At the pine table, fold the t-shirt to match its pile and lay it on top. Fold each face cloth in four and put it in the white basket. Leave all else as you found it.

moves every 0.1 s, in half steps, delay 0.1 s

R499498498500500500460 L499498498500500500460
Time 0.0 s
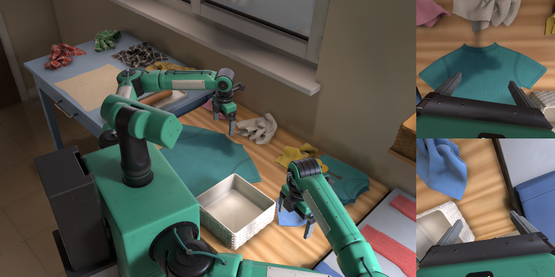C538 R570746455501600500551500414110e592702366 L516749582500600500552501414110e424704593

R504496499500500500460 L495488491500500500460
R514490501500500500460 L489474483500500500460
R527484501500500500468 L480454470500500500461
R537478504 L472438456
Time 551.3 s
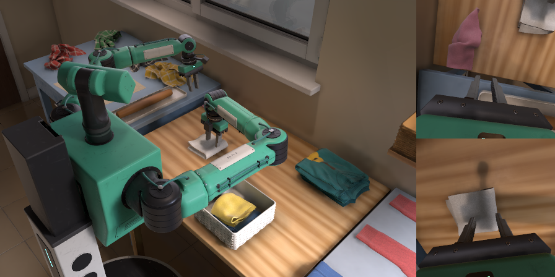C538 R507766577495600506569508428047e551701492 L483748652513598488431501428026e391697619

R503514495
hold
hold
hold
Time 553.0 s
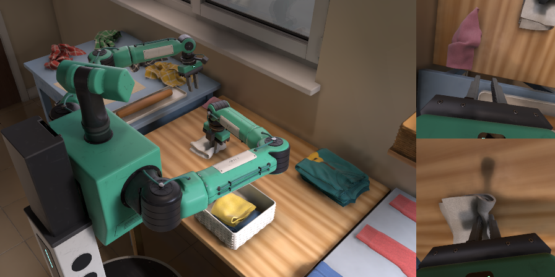C538 R508775577493599509569511429011e553707489 L483749652513598488431501428026e391697619

R499510496497500500493
R501510494499500498493
R501510494499500498494
R501510494497500500494
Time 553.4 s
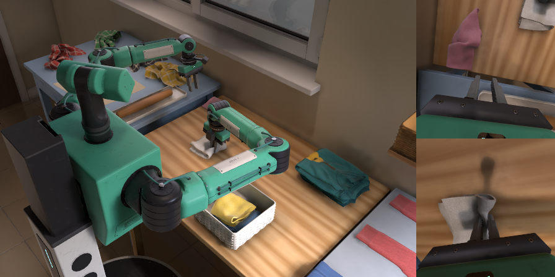C538 R508775576492599508569511429012e553707489 L483749652513598488431500428026e391697619

R501512494497500500495
hold
hold
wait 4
R499494496
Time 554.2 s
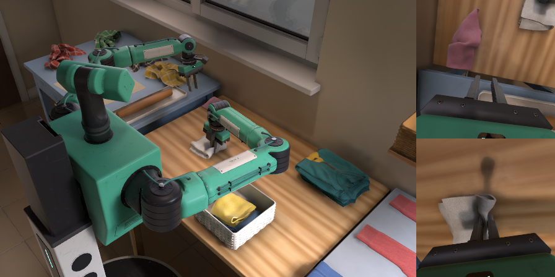C538 R508775576492599508569511429011e552707489 L483748652513598488431501428026e391697619

R497476500496500498500
R494452502493500495500
R494430502495500494500
R493416498496500495500
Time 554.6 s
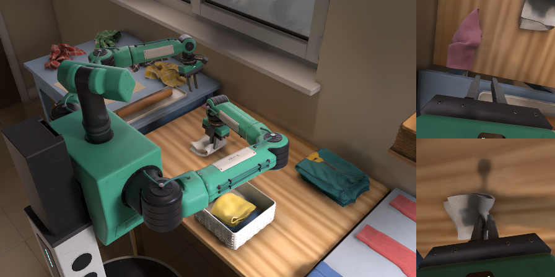C538 R507768577494600505569507428009e551704491 L483749652513598488431500428026e391697619

R495414491496500495500
R497414487495500494500
R496418483495500494500
R494428479495500497500
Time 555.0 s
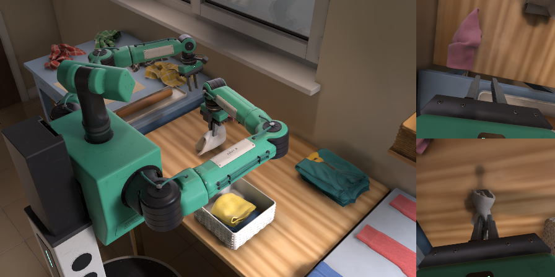C538 R506750576498600502569503428009e550693492 L483748652513598488431500428026e391696619

R495436475496500498500
R498444466
R502450455
R507452442
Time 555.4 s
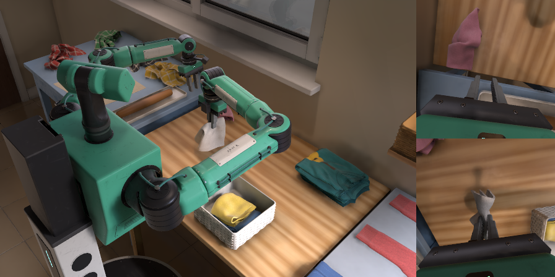C538 R505738570500600500569500428009e551685490 L483749652513598488431500428026e391696619

R510452433
R512456423e530476445
R516460418e530478439
R515466413e531482434
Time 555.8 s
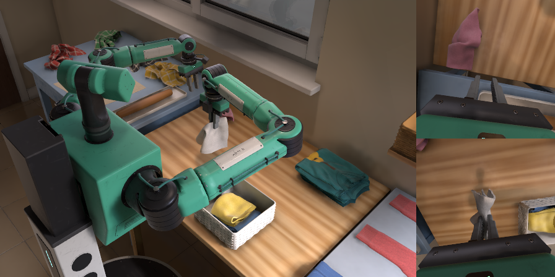C538 R508728556500600501569501428009e557680479 L483749652513598488431500428026e391696619

R516470412
R517476409
R516482412
R514490416
